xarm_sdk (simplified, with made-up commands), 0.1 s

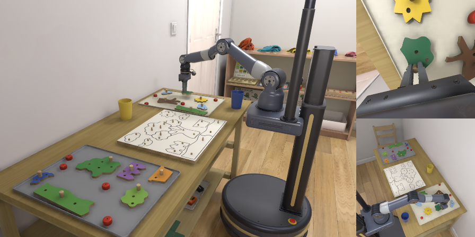R 690 -160 878, 0 1 -100, 2 100 1, 14. Base. Camera -90 1579 1449, 40 -83 -39, -90 -43 1
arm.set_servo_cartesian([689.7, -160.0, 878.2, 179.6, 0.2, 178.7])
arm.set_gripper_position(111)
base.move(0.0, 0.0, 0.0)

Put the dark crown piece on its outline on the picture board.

arm.set_servo_cartesian([679.6, -128.6, 906.4, 179.6, 0.2, 187.7])
arm.set_gripper_position(3)
base.move(0.1, -0.1, 0.0)
